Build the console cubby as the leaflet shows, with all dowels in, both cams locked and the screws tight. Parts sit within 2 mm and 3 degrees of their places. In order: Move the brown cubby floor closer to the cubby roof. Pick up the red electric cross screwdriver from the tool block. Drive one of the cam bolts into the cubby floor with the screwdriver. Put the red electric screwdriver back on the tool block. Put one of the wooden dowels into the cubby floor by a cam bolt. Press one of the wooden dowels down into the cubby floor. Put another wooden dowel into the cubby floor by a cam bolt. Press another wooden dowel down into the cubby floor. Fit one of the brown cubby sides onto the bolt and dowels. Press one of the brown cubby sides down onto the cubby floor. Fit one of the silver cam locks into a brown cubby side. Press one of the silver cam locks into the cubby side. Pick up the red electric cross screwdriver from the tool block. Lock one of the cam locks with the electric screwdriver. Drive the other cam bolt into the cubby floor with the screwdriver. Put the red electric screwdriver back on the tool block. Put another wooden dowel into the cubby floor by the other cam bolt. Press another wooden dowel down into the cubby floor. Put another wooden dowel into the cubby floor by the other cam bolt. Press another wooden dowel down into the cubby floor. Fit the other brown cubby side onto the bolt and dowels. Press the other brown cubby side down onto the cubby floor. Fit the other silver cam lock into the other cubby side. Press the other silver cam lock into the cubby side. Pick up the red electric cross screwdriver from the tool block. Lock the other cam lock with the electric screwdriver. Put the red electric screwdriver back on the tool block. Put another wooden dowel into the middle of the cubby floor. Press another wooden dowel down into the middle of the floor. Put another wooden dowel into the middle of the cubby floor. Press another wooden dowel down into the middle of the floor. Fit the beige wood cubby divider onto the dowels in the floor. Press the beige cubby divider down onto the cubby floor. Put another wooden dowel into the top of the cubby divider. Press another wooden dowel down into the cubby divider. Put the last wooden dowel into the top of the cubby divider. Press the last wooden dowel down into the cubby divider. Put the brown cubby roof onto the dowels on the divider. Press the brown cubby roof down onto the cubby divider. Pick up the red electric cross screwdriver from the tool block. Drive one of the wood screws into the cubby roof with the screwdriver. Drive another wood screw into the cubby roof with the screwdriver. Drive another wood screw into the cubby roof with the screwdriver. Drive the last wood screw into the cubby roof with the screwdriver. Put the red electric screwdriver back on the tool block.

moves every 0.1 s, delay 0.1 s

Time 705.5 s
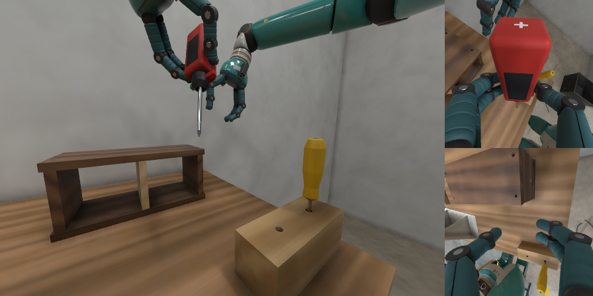C508 R498487357463591478576543549053t500464645i512535647m488535647e579440325 L487474318549580535584468457035t500525645i512473646m488473646e404442248

L446500490479476507500
L445500490481475508500
L445502490483474510500
L446501490484474511500
L446502490486474512500
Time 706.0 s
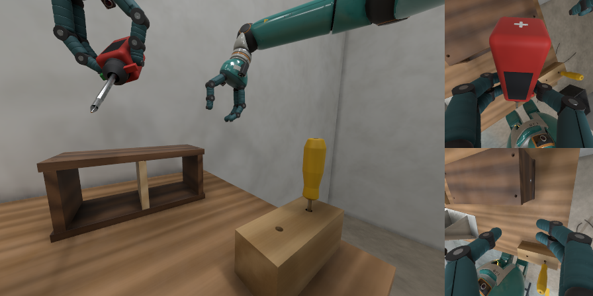C508 R498487357463591478576542549053t500464645i512535647m488535647e579440325 L457475312524595518596474511035t500525645i512473646m488473646e401434240

L445502490487473513500
L445502489488472514500t500466484i500531488m500531487e502490494
L446502489490473514500e502490494
L446503490492473516500
L446503490493473517500
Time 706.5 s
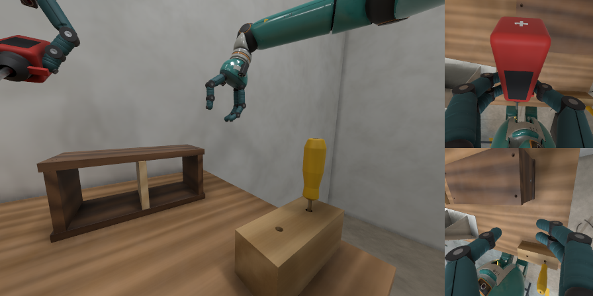C508 R498487357463591479576542549053t500464645i512535647m488535647e579440325 L426477306496600500580503560035t500525645i512473646m488473646e401429237

L447503489495474518500
L447504489496474519500e504494499
L447504489498474520500e506492500
L447504489499475520500e504496500
L447505488500476521500
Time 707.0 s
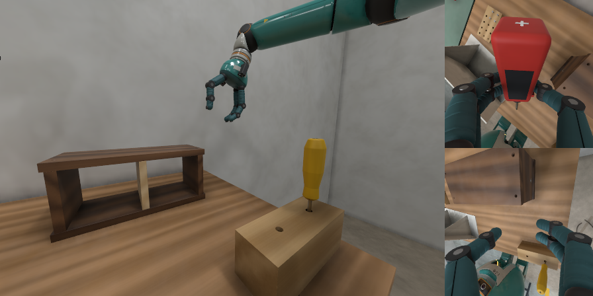C508 R498487357463591478576542549053t500464645i512535647m488535647e579440325 L396479300468593481536530589035t500525645i512473646m488473646e402427236

L446506488501477523500
L447507488503478524500
L448507488504479524500
L448507487505480525500
L447509486506481526500
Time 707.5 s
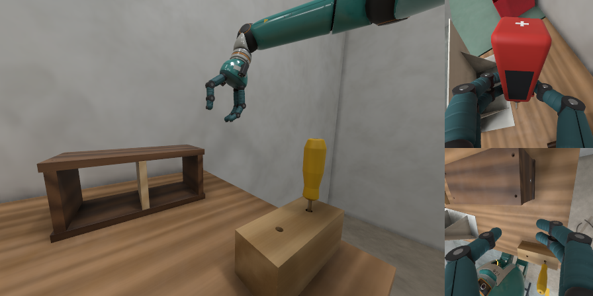C508 R498487357463591479576542549053t500464645i512535647m488535647e579440325 L366482292444576465482530594035t500525645i512473646m488473646e401431238

L448510486507483526500
L448512485507485525500
L448516481505490518500
L452521478503496509500
L473525478501499504500
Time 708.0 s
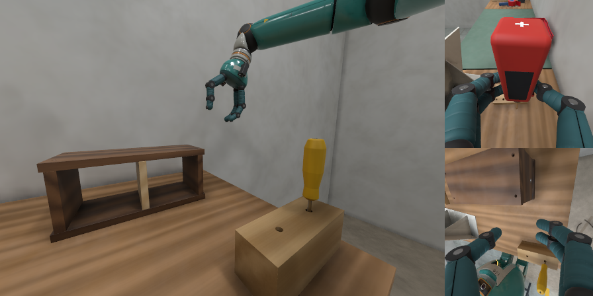C508 R498487357463591479576542549053t500464645i512535647m488535647e579440325 L337488284429553453447503585035t500525645i512473646m488473646e397441240

L495528483
L504524491
L503518497
L501510500
hold
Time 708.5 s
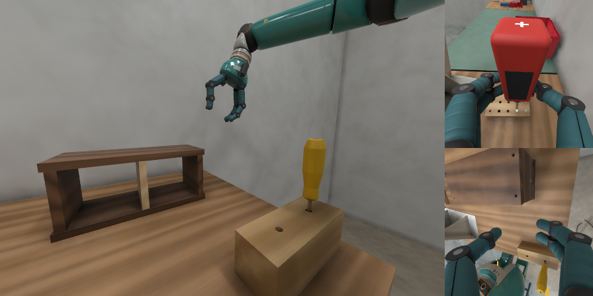C508 R498487357463591479576542549053t500464645i512535647m488535647e578440325 L330501276428551453446500584035t500525645i512473646m488473646e391445235

hold
hold
hold
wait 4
L501504500499500501500
L501509501499500502500
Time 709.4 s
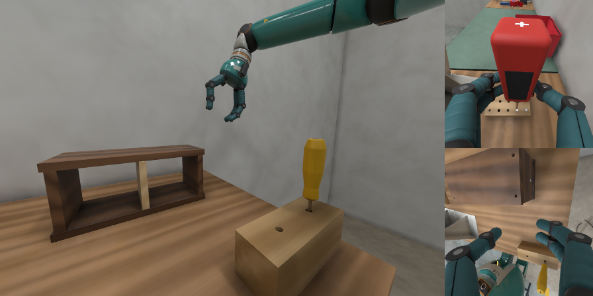C508 R498487357463591478576542549053t500464645i512535647m488535647e579440325 L330502276428551453446500584035t500525645i512473646m488473646e391446236

L500511501499500502500
L500510501499500502500
L500509500
L500507500
hold
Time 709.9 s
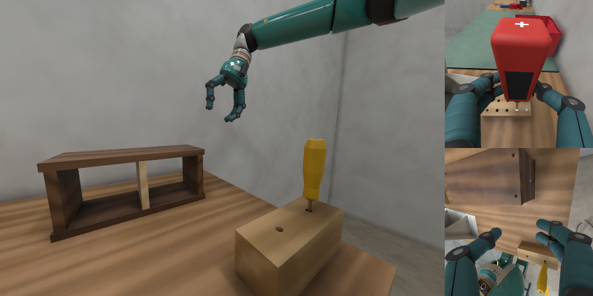C508 R498487357463591478576542549053t500464645i512535647m488535647e579440325 L330508276426548452446500584035t500525645i512473646m488473646e391449238

hold
L501499500
hold
hold
L500501501
L501503501
